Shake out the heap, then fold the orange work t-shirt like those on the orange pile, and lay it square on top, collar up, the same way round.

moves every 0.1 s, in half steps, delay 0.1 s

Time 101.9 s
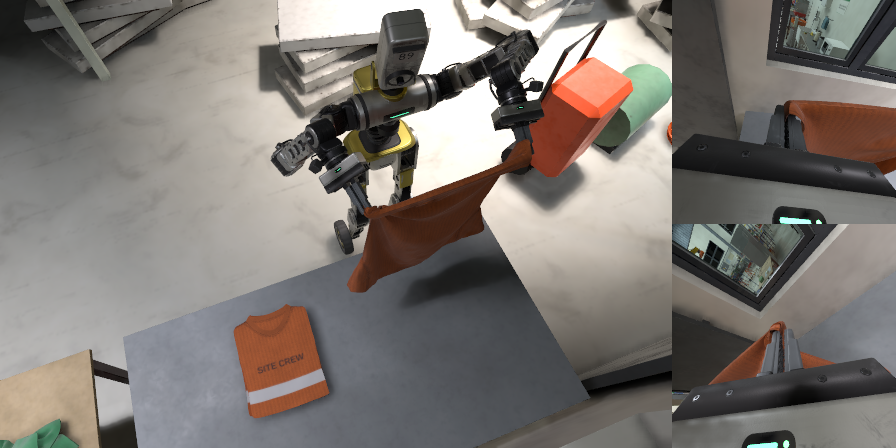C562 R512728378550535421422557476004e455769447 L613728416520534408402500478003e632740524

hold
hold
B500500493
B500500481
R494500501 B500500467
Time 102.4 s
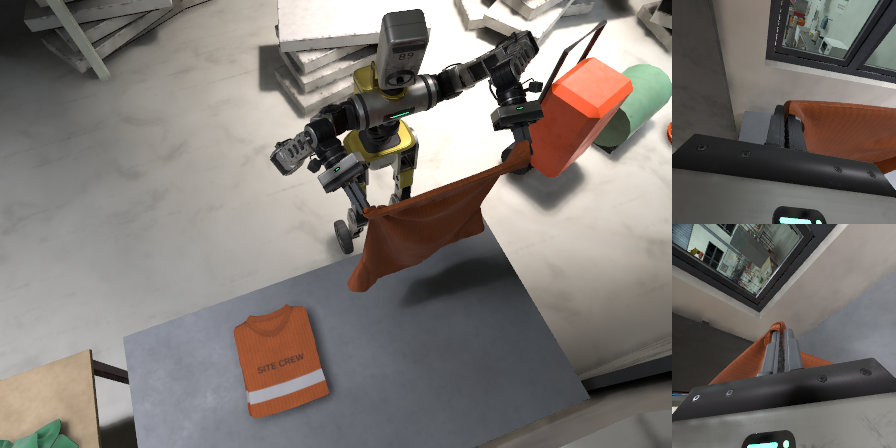C562 R510728378549535420421557477004e454769447 L611728415519534408402500480003e632740524

L496500500 B500500454
B500500443
R494500502 L498498500 B500500435
B500500431
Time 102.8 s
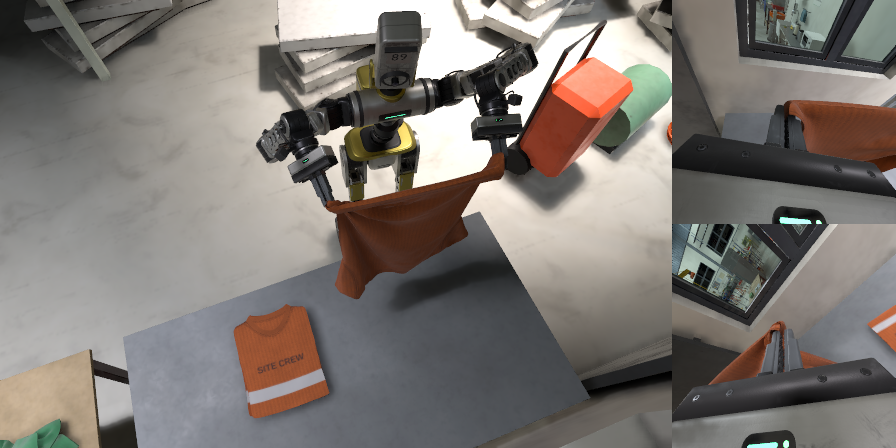C562 R481728385534535412418557491004e439770464 L588728403503534406400500497003e628740506

B500500429
B500500429
B500500433
B500500440
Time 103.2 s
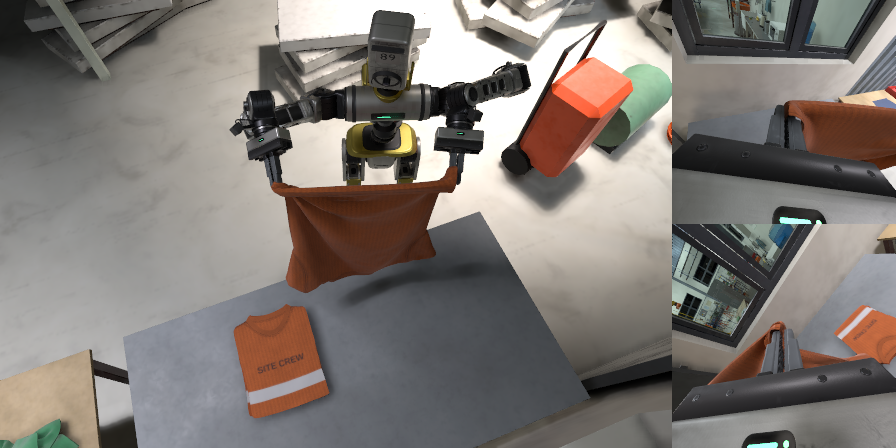C562 R449728401515534407419557509004e425770486 L557728395483534408402500519003e618740487

B500500450
B500500462
L504500501 B500500476
R502500499 B501500489
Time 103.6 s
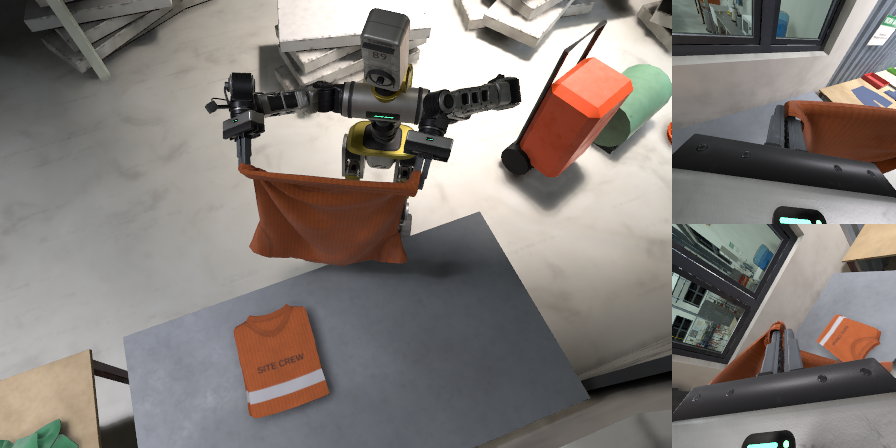C562 R433728412503534406420558518004e419770500 L540728394471534410405500530003e611740477

R504500499 L506500500 B508500498
B523500501
B538500500
B546500500
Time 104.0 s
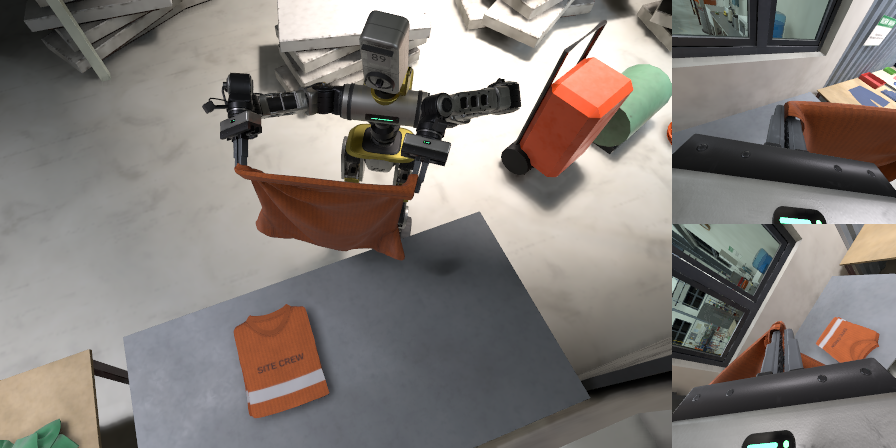C562 R432727405503534406420558519004e418770492 L538727386471533410405500531003e610740468

B544500500
B534500499
B519500499
hold
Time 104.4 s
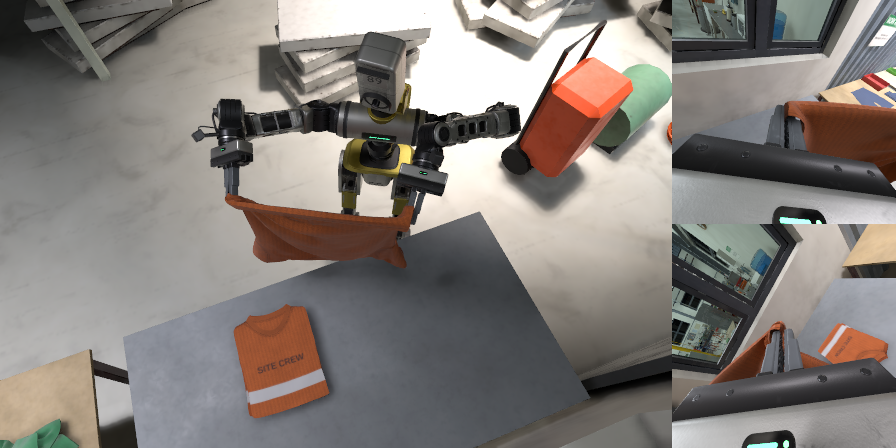C562 R429728388503535406420557519004e415770478 L535728369471534411405500531003e608740454

hold
B499500500
B502500500
B504500500
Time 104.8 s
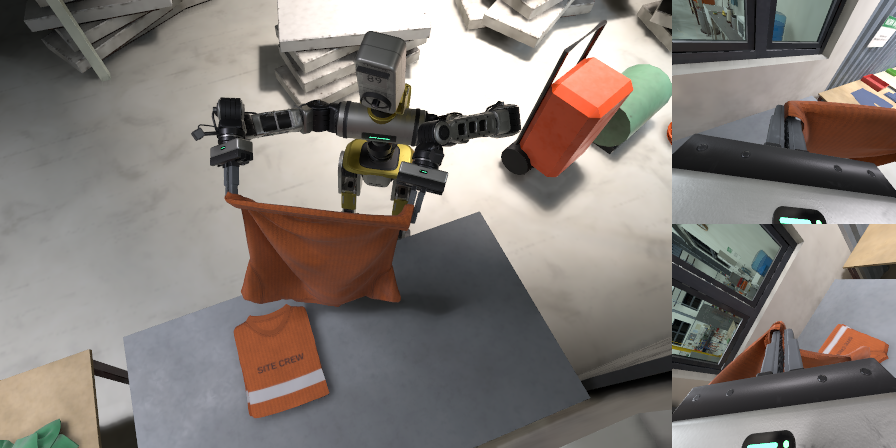C562 R429728389503534406420558519004e415770477 L535728370471534410405500531003e607740453

B506500500
B506500500
B507500500
B507500500
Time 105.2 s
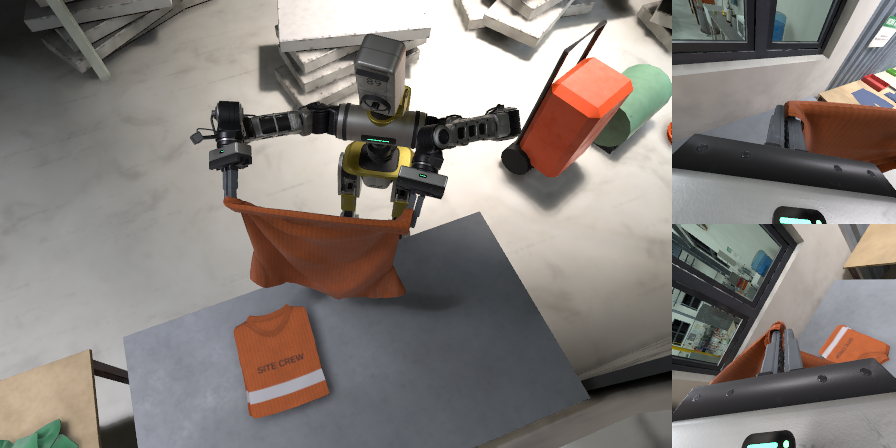C562 R428728386503534406420558519004e414770474 L535728367471534410405500531003e607740450

B508500500
B508500500
B509500500
B509500500
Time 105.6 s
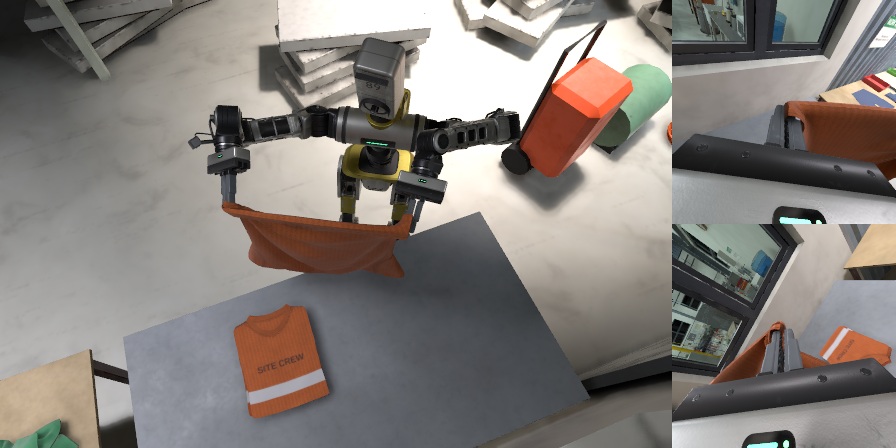C562 R428728383503534406420558519004e414770471 L534728363471534410405500531003e606740447

B510500500
B510500500
B510500500
B510500500
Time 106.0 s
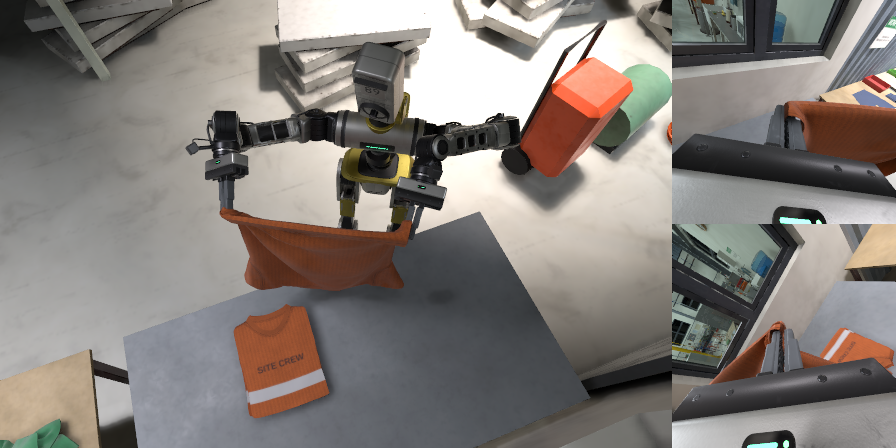C562 R427728378503534406420558519004e413770466 L533728359471534411405500531003e605740442

B511500500
B511500500
B511500500
B510500500
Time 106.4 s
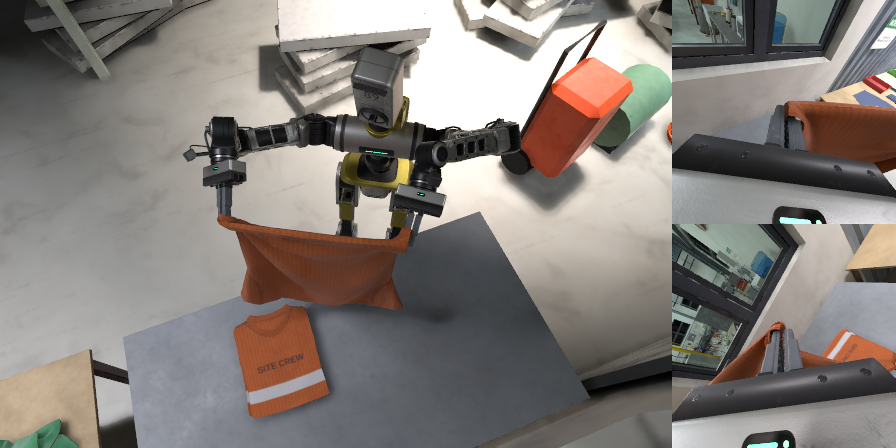C562 R426728373503534406420558519004e412770462 L533728354471534411405500531003e605740438

B510500500
B510500500
B510500500
B509500500
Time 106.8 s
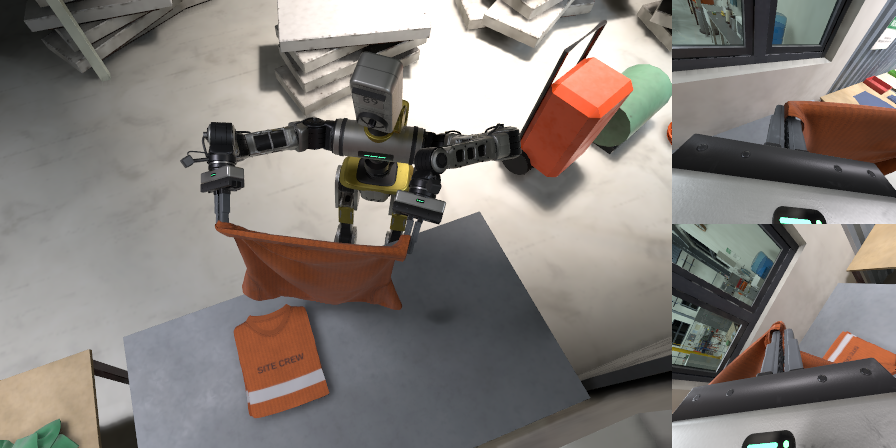C562 R425728369503534406420558519004e411770457 L532728350471534411405500531003e604740433

B508500500
B508500500
B507500500
B507500500
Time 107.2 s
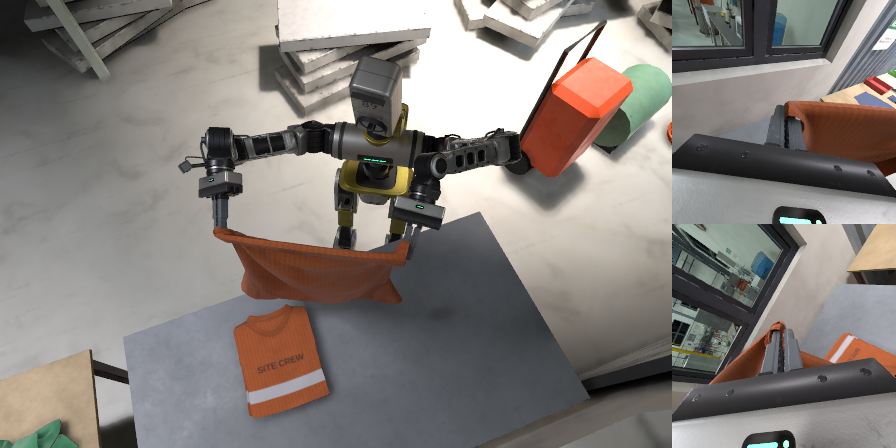C562 R425728366503534406420558519004e411770454 L531728347471534411405500531003e603740430

B506500500
B505500500
B504500500
B503500500
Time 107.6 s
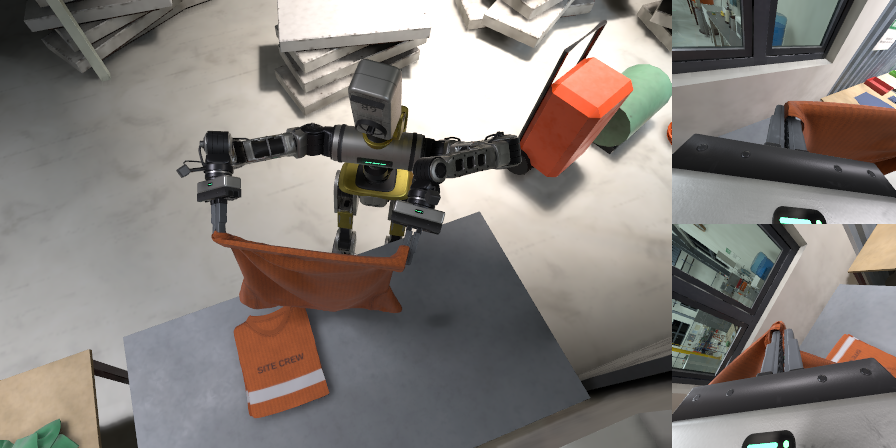C562 R424728363503534406420558519004e410770452 L531728344471534410405500531003e603740428

B502500500
hold
hold
hold
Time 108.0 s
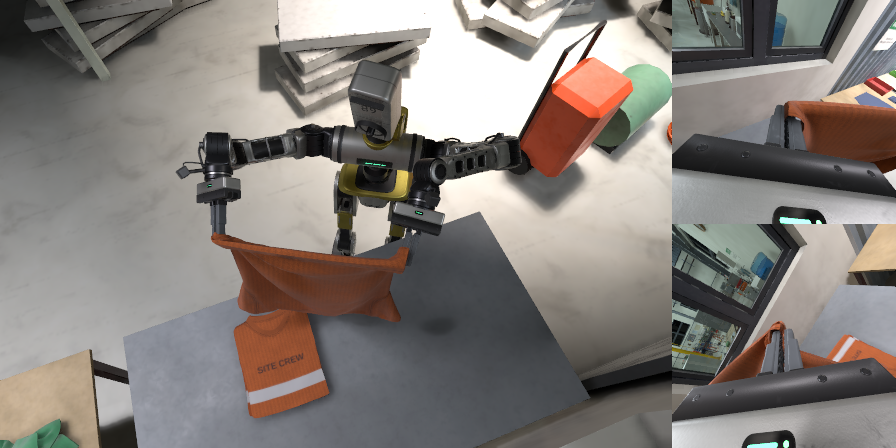C562 R424728363503534406420558519004e410770451 L531728344471534410405500531003e603740427

R500500500500500500500
R500500500 L500500500
hold
hold
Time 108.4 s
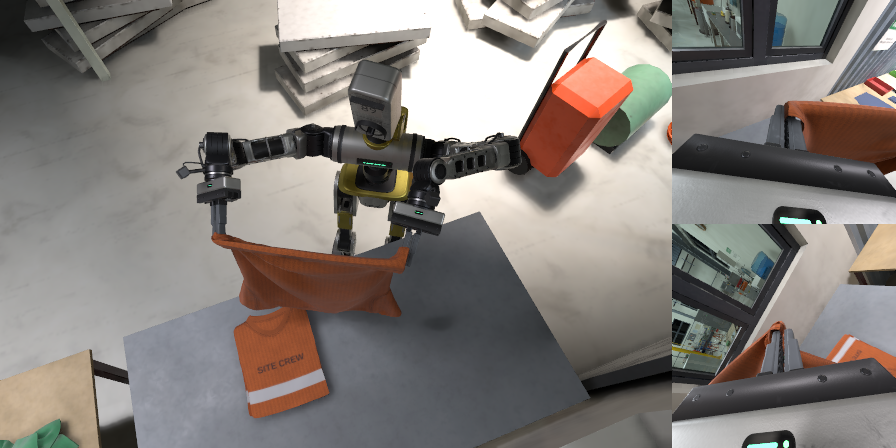C562 R424728363503534406420558518004e410770451 L531728344471534410405500531003e603740427

hold
hold
hold
hold
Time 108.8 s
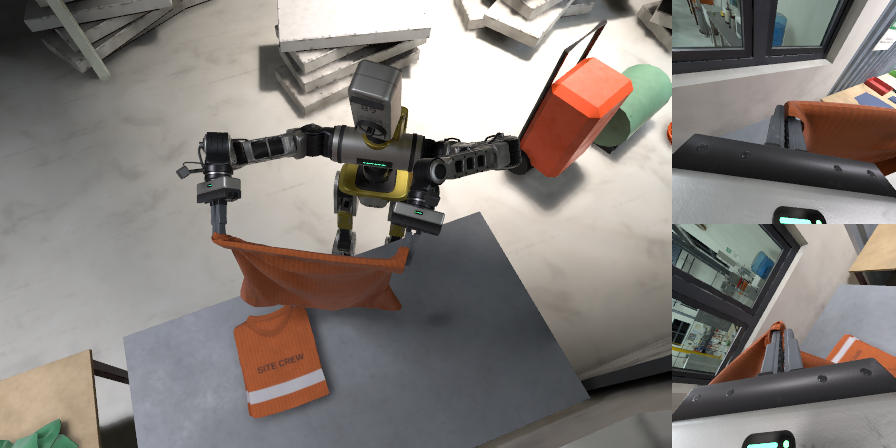C562 R424728363503534406420558518004e410770451 L531728344471534410405500531003e603740427

hold
hold
R500500500500500500500
hold
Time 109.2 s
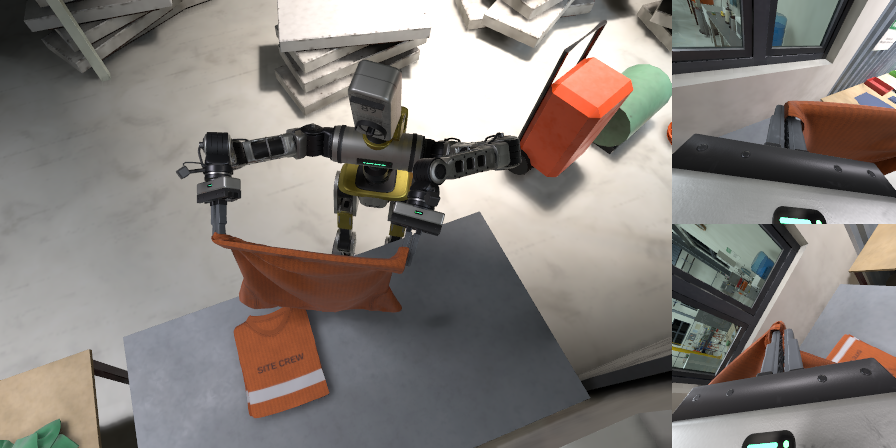C562 R425728363503534406420557518004e410770451 L531728344471534410405500531003e603740427

hold
hold
hold
hold
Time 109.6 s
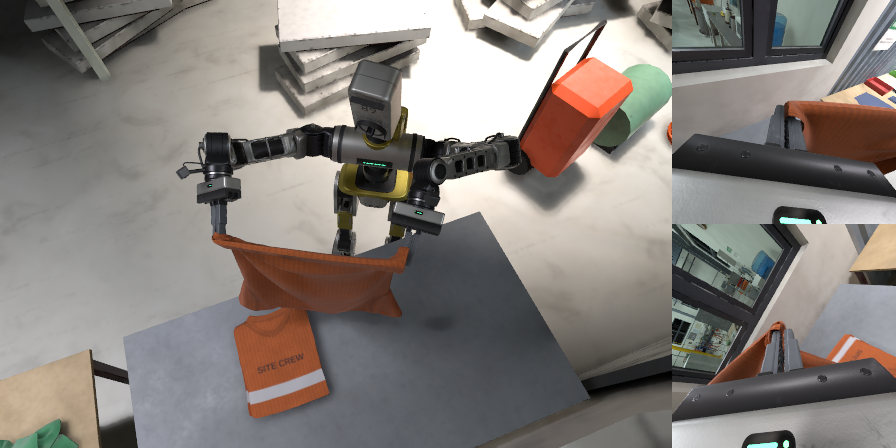C562 R425728363504534406420558518004e410770451 L531728344471534410405500531003e603740427

hold
hold
hold
hold
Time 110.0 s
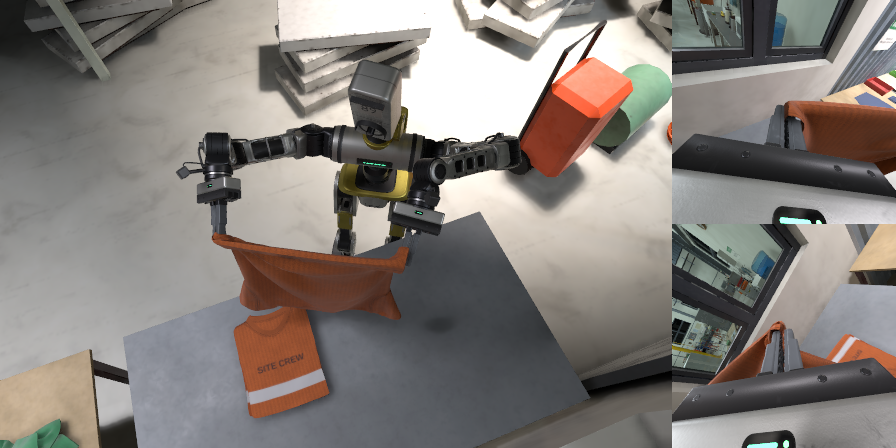C562 R425728363504534406420558518004e410770451 L531728344471534410405500531003e603740427

hold
hold
B500500501
B500500507
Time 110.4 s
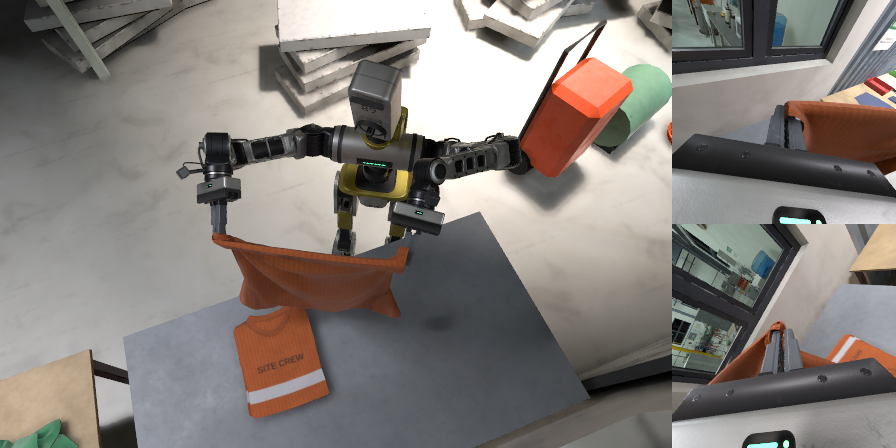C562 R425728363504534406420558518004e410770451 L531728344471534410405500531003e603740427

B500500520
R502500499 B500500534
B500500547
L504500501 B500500558
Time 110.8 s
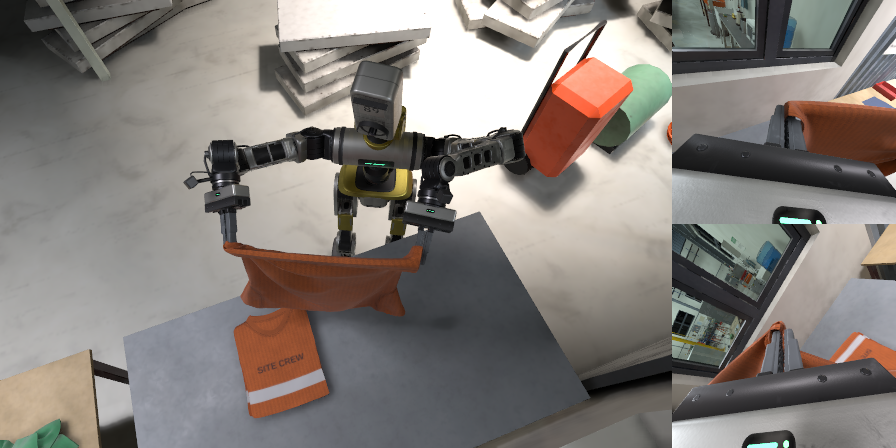C562 R434728356511534407419558512004e413770445 L541728345478534409403500524003e606740432

R502498499 L504500501 B500500566
R502498500 B500500570
B500500572
B500500571
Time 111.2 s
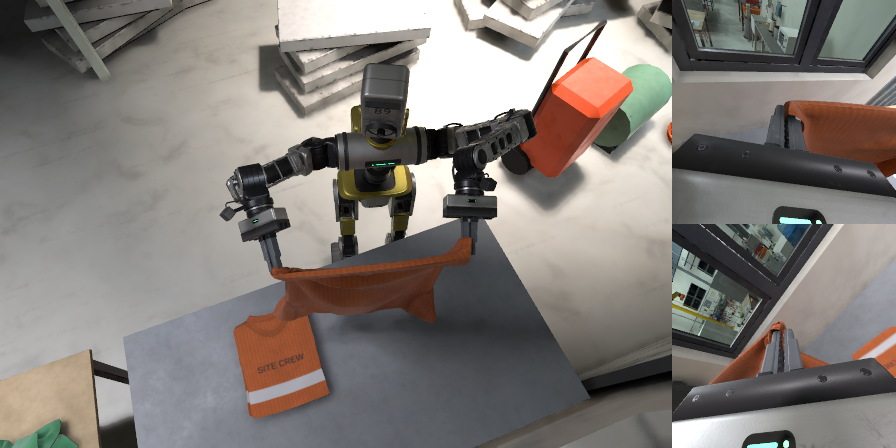C562 R468728338532535412418557493004e428770417 L575728352499534406400500501003e618740453

B500500567
B500500560
B500500551
B500500540
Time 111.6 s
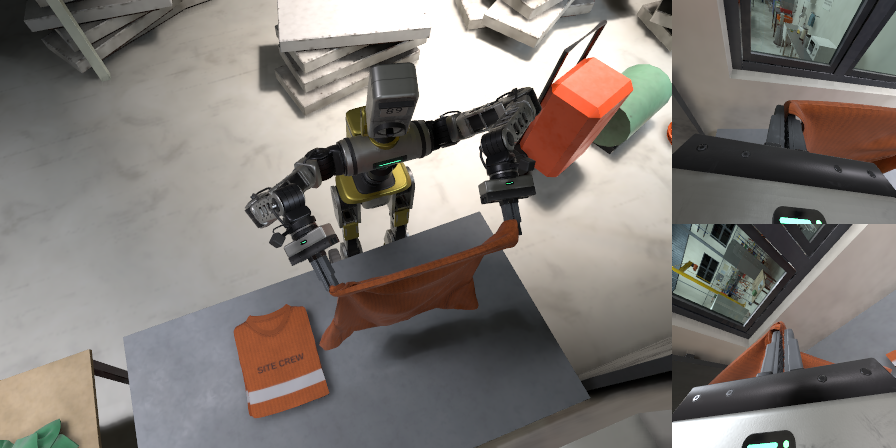C562 R497728329547535419421557478004e443770400 L600728363516534407402500482003e623740471

R496500502 B500500526
L498498500 B500500512
R492500501 L496498499
hold
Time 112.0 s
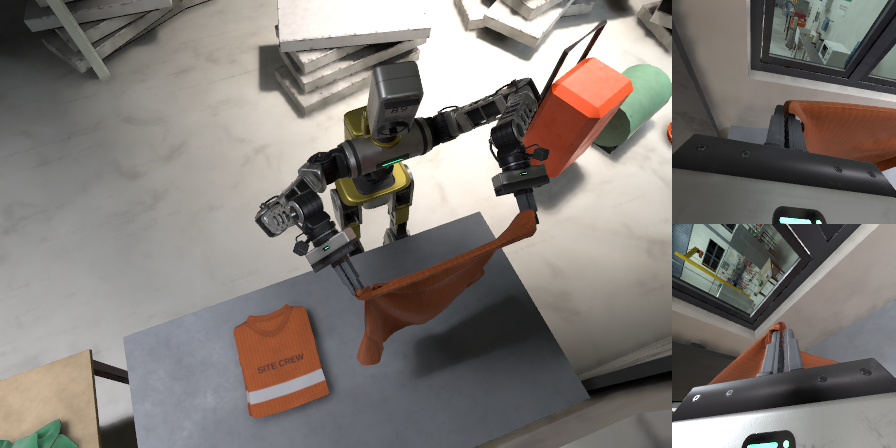C562 R505728328551535422422557474004e447770396 L605728367521534408403500477003e624740476

L500500500
hold
hold
hold
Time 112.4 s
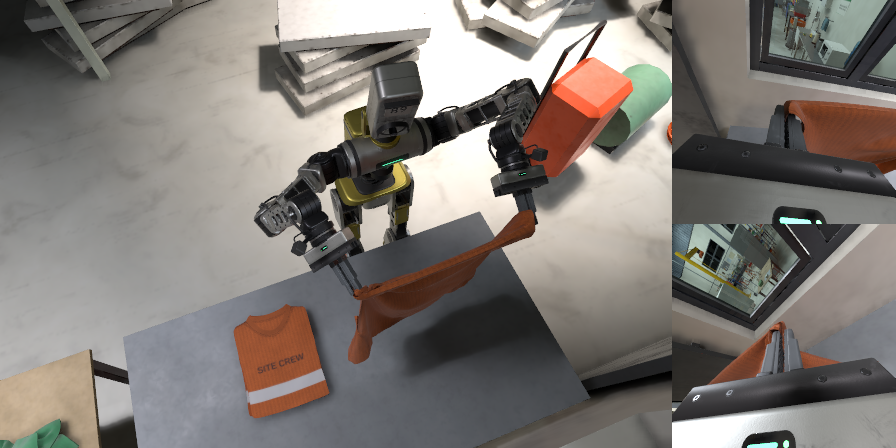C562 R505728328551535422422558474004e447770396 L605728367521534408403500477003e624740475

hold
R500500500 L500500500500500500500
hold
hold
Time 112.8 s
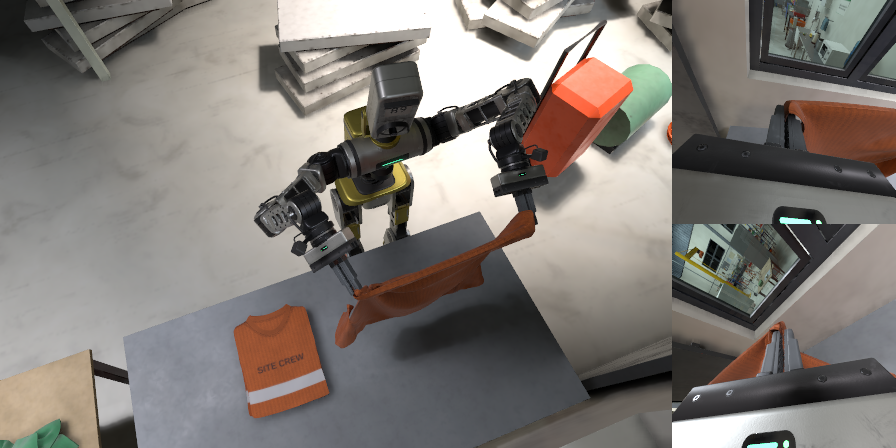C562 R505728328551535422422558474004e447770396 L605728367521534408402500478003e624740475

hold
hold
hold
hold
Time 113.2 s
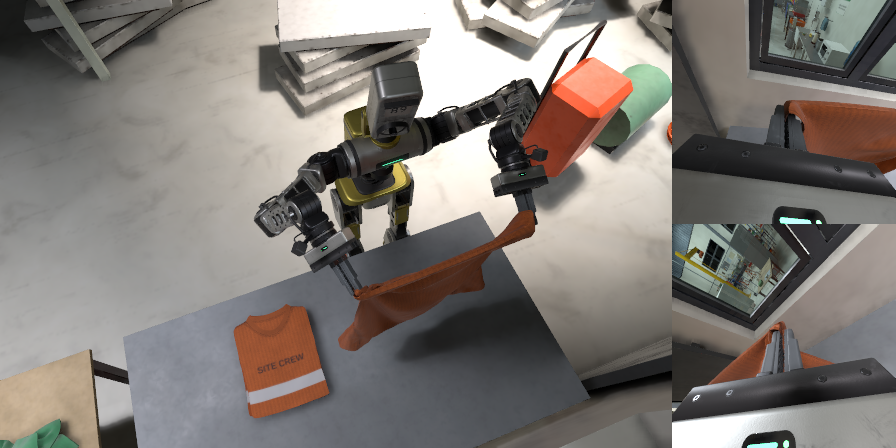C562 R505728328551535422422558474004e447770396 L605728367521534408402500478003e624740475

hold
hold
hold
hold
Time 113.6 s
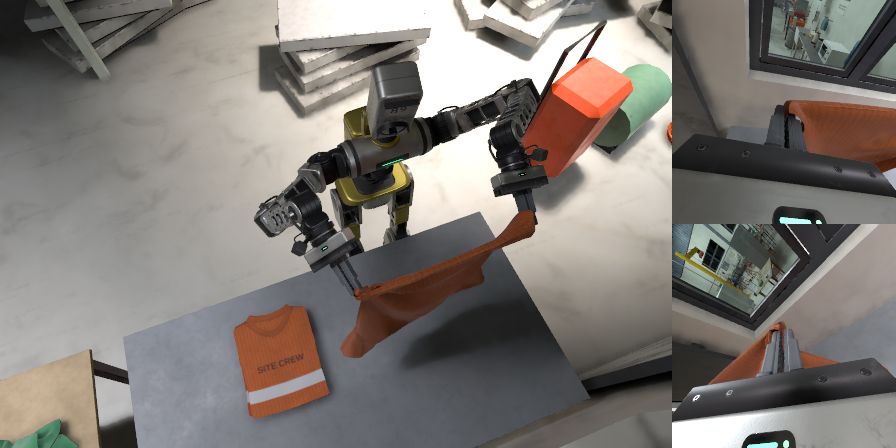C562 R505728328551535422422558474004e447770396 L605728367521534408402500478003e624740475

hold
hold
hold
hold
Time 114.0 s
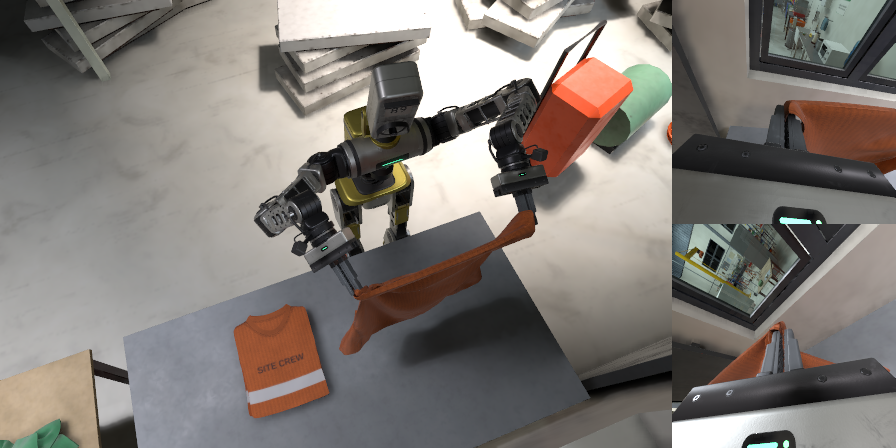C562 R505728328551535422422558474004e447770396 L605728367521534408402500478003e624740475

B503500499
B513500498
B525500496
B531500495
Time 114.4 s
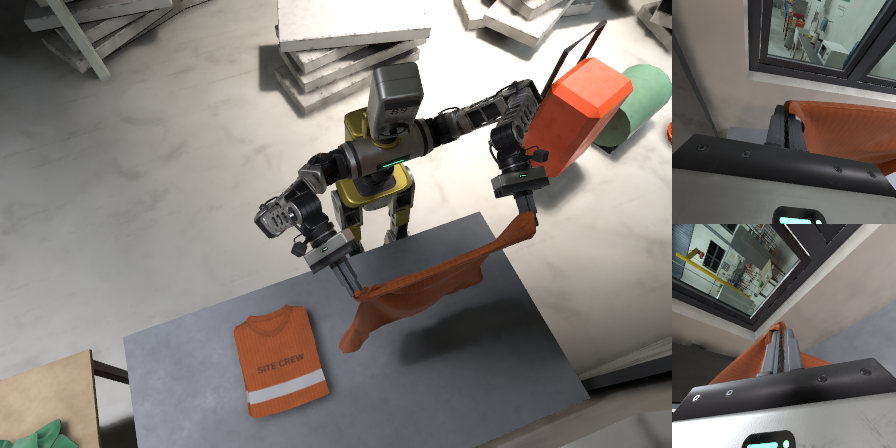C562 R505727325551534421422558475004e448770392 L606727362520533408402500478003e626740470

B524500496
hold
hold
hold
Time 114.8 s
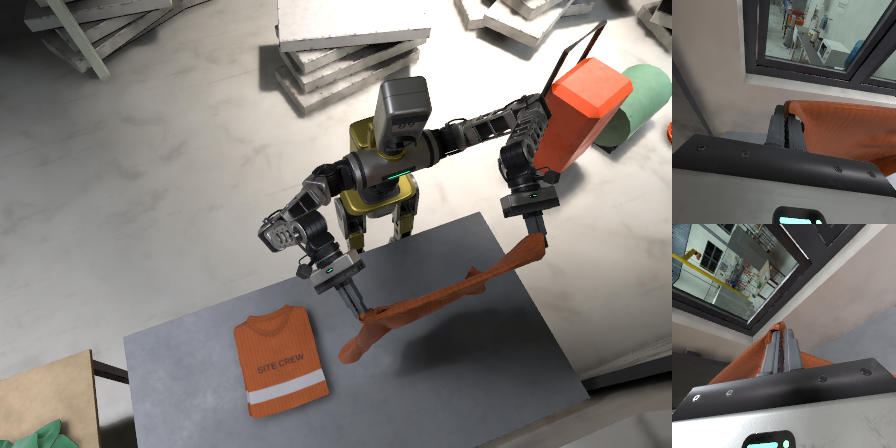C562 R507728318550535421422558475004e450770387 L608728355520534408402500479003e628740463

hold
hold
hold
hold
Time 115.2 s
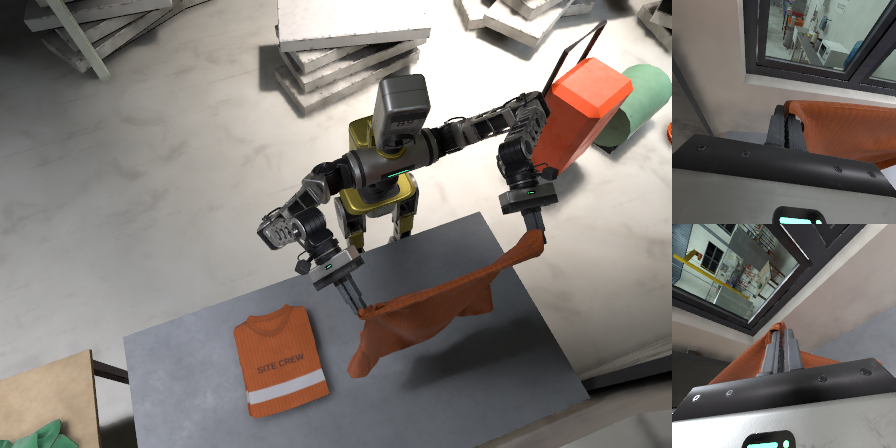C562 R507728318550535421422558476004e449770387 L607728355520534408402500479003e628740464

hold
hold
L500500500500500500500
hold
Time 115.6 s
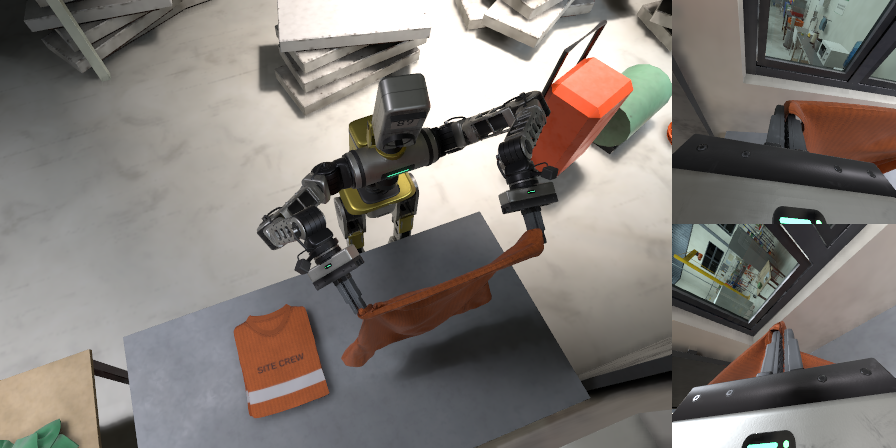C562 R507728318550535421422558475004e450770387 L607728355519534408402500479003e628740464

hold
R500500500
hold
hold
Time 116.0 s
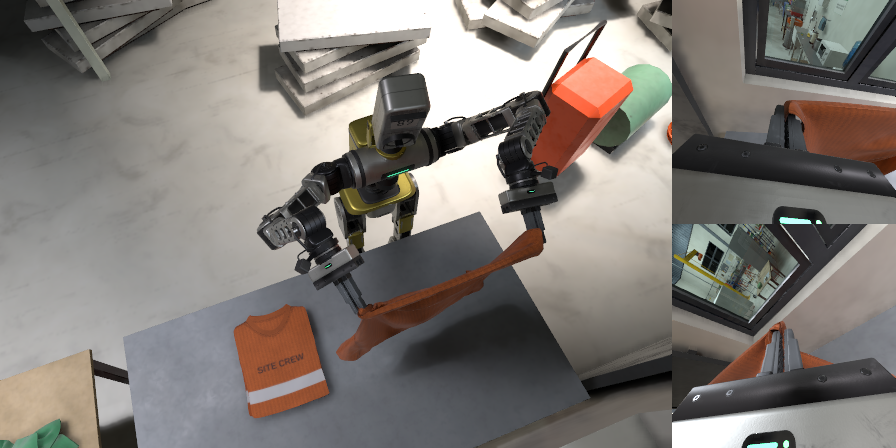C562 R507728318550535421422558475004e450770387 L607728355519534408402500480003e628740464

hold
hold
hold
hold
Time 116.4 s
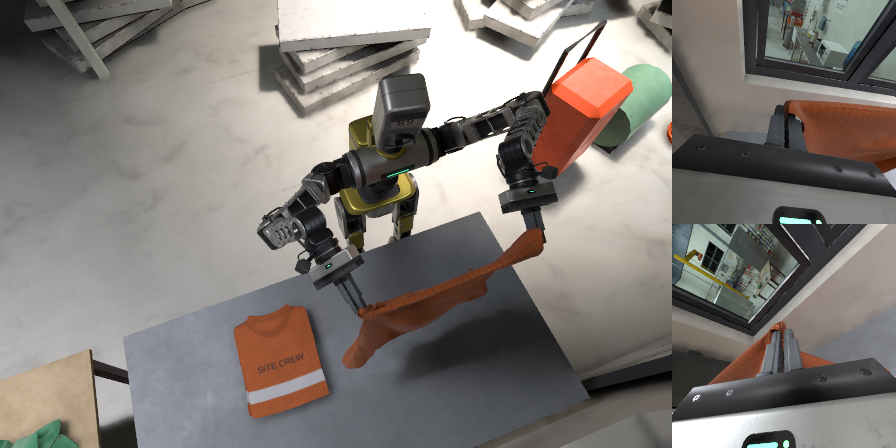C562 R507728318550535421422558475004e450770387 L607728355519534408402500480003e628740464

hold
hold
hold
hold
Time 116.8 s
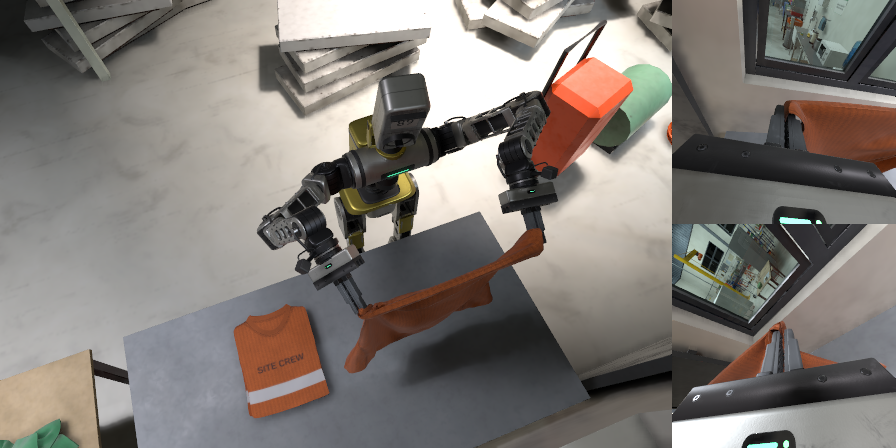C562 R507728318550535421422558475004e450770387 L607728355519534408402500479003e628740464

hold
hold
hold
hold
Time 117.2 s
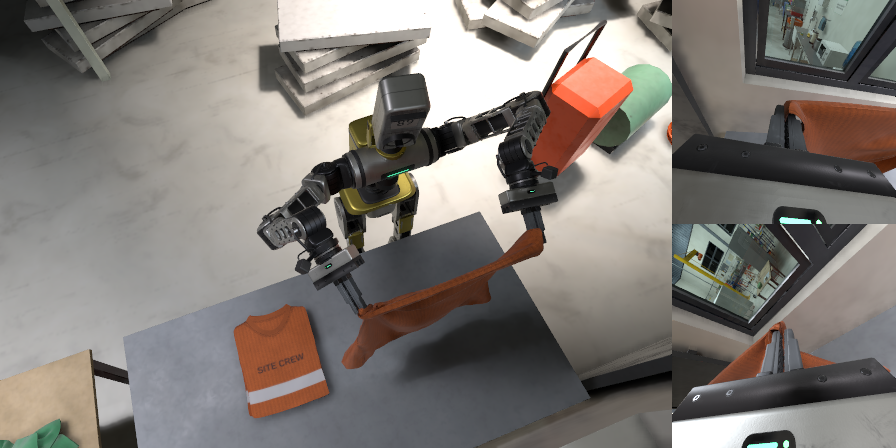C562 R507728318550535421422558475004e450770387 L607728355519534408402500480003e628740464

hold
hold
hold
hold
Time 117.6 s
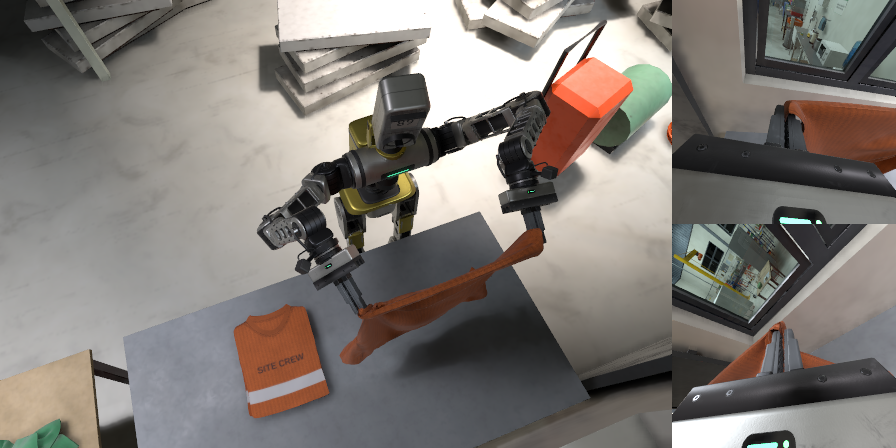C562 R507728318550535421422558475004e450770387 L607728355519534408402500480003e628740464

hold
hold
hold
hold
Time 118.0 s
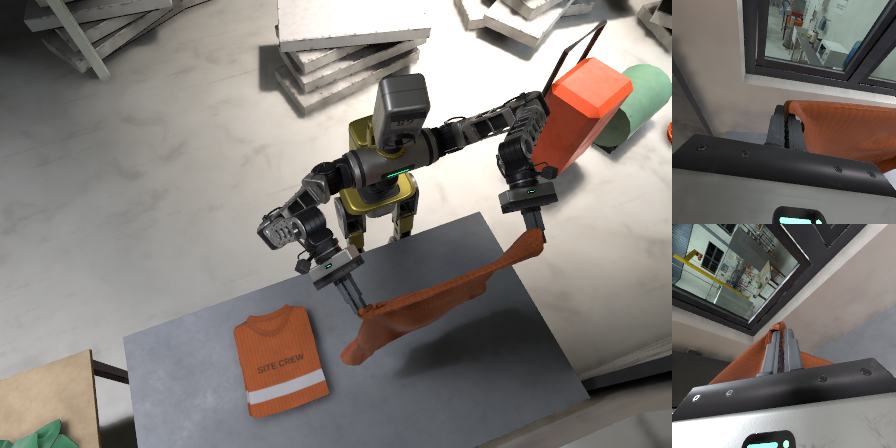C562 R507728318550535421422558475004e450770387 L607728355519534408402500480003e628740464

hold
hold
hold
hold
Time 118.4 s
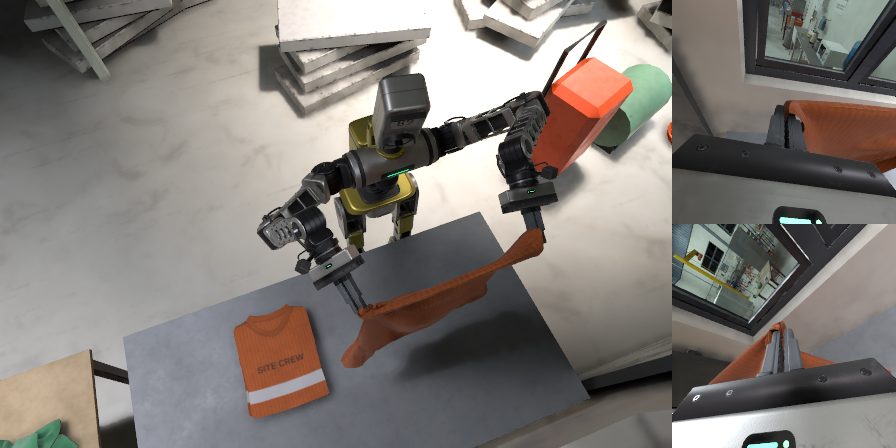C562 R507728318550535421422558475004e450770387 L607728355519534408402500480003e628740464

hold
hold
hold
hold
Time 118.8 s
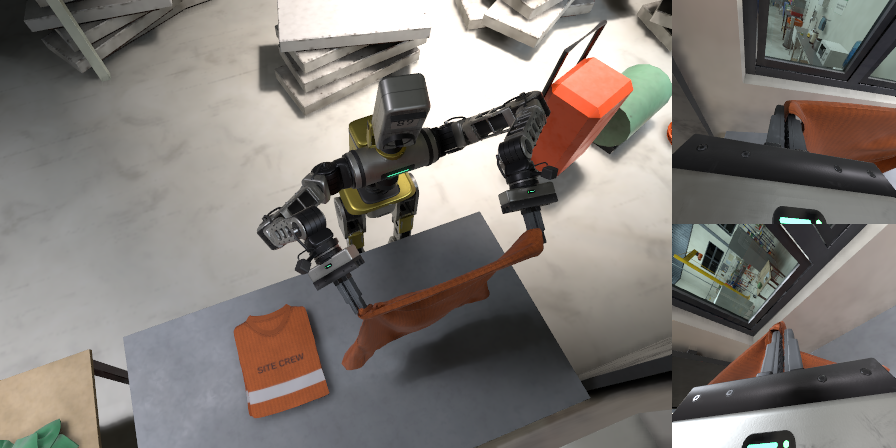C562 R507728318550535421422558475004e450770387 L607728355519534408402500480003e628740464

hold
hold
hold
hold
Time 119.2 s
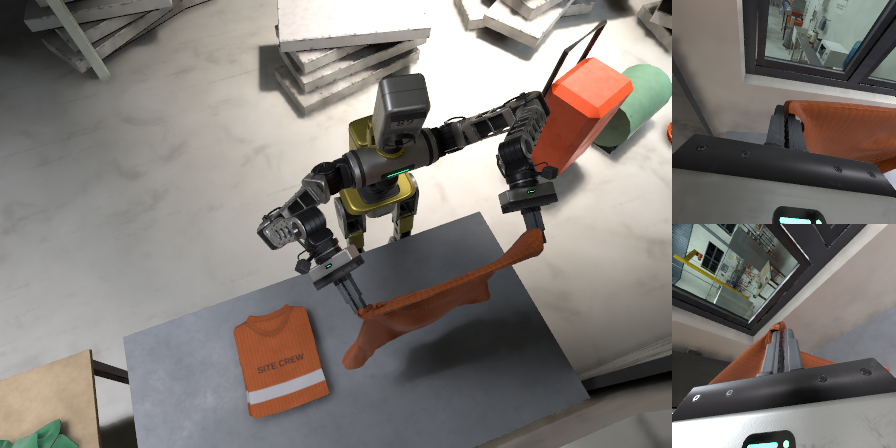C562 R507728318550535421422558475004e450770387 L607728355519534408402500480003e628740464

hold
hold
hold
hold
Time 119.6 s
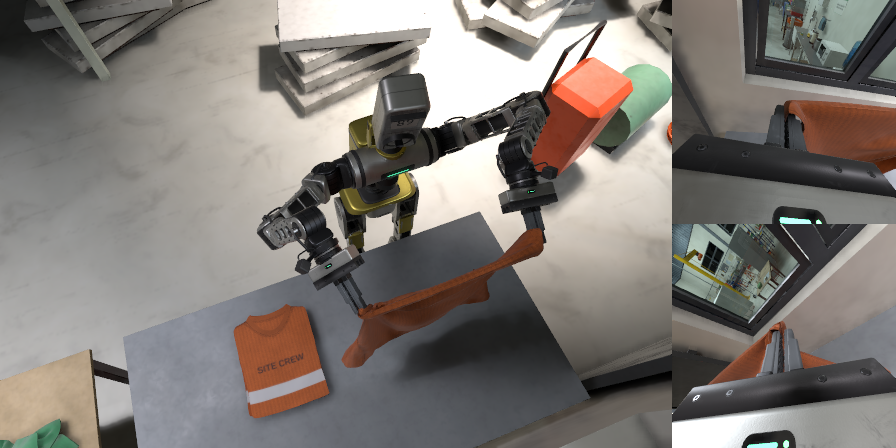C562 R507728318550535421422558475004e450770387 L607728355519534408402500480003e628740464

hold
hold
hold
hold
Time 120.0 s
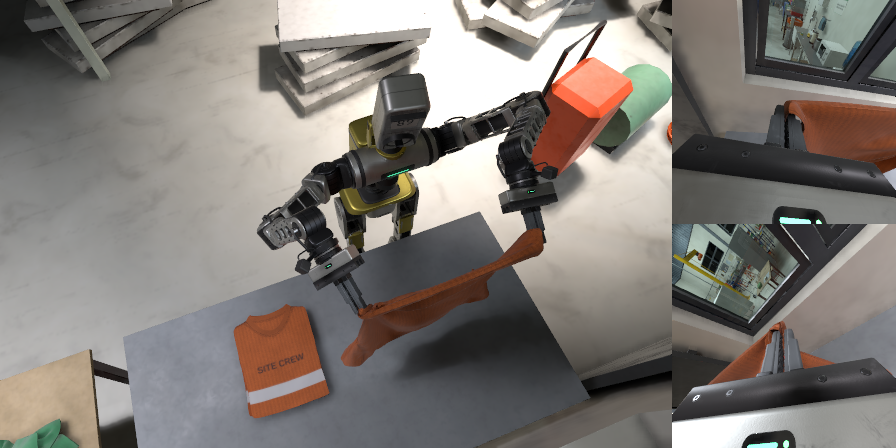C562 R507728318550535421422558475004e450770387 L607728355519534408402500480003e628740464

hold
hold
hold
E503509
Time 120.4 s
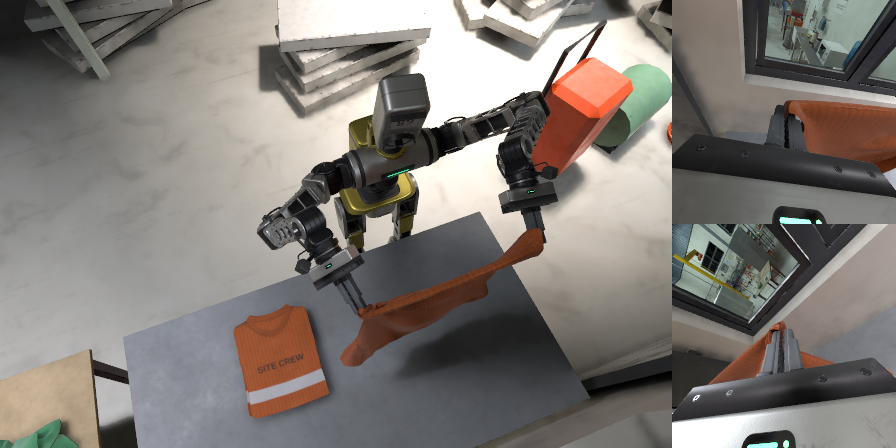C562 R507728318550535421422558475004e450770387 L607728355519534408402500480003e628740464

E509533
E518566
E525593
E528605
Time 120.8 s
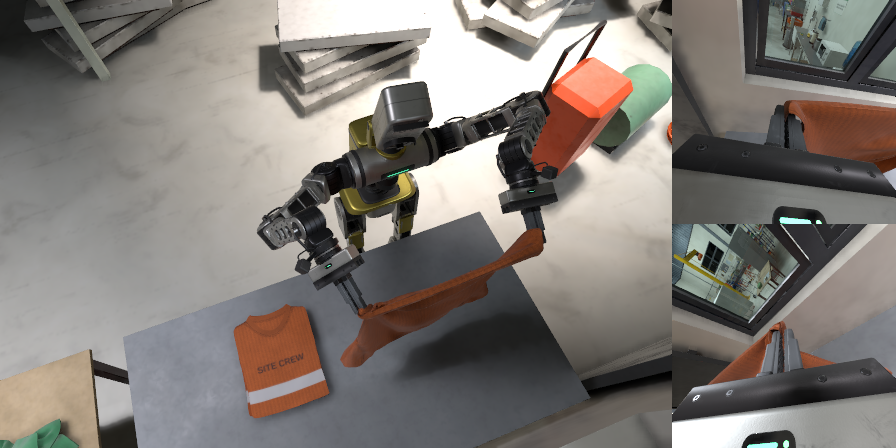C562 R507728318550535421422558475004e450770387 L607728355519534408402500480003e628740464

E526595
E518566
hold
hold
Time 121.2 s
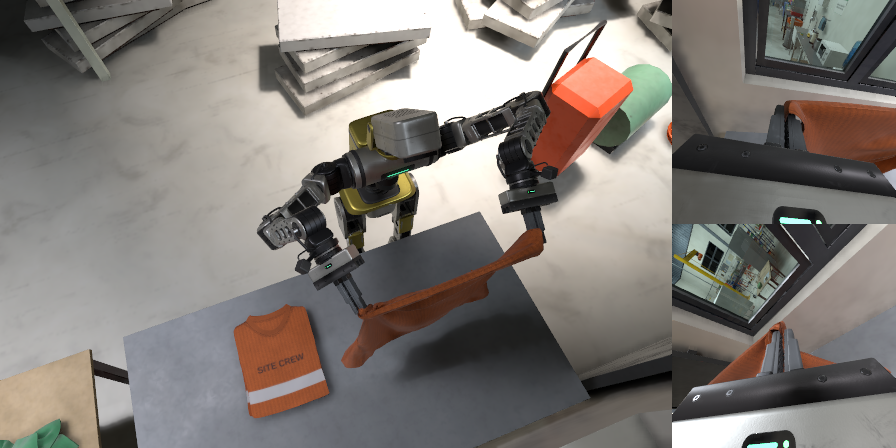C562 R507728318550535421422558475004e450770387 L607728355519534408402500480003e628740464

hold
hold
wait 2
R504502508 L506502508
R510504516 L511506518502498501500
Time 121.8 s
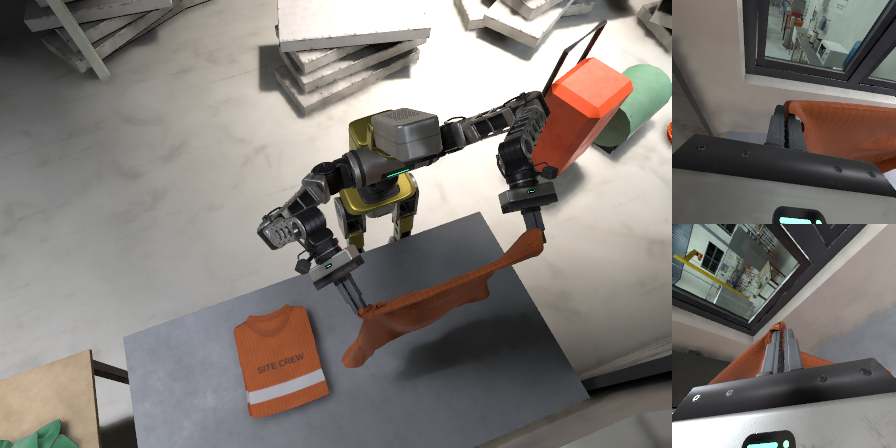C562 R507728318550535421422558475004e449770387 L607728355519534408402500480003e628740464

R514508528 L518508531
R520512538 L520512538
R523518547 L525518548
R526520556 L526522556
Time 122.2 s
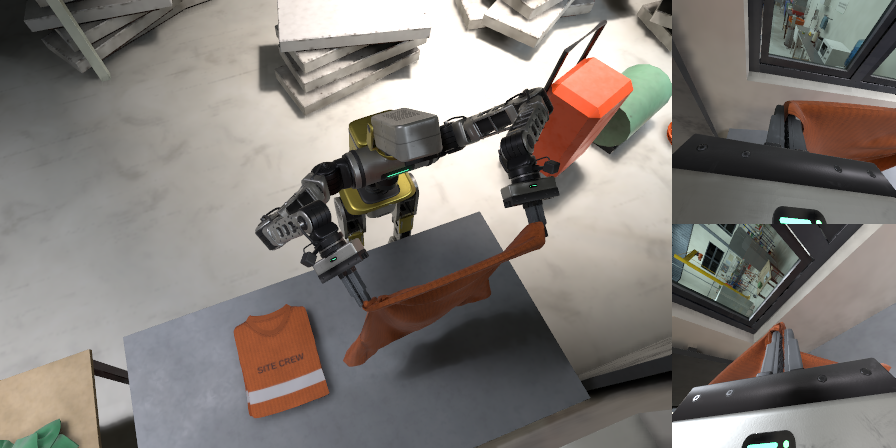C562 R510730324550534421422558475004e448771387 L610730361520534408402500479003e632741469

R524522564 L526522565e549536538
R520522569 L523522568e551546531
R515518572 L520518571e544544535
R510512574 L513512573e535540534
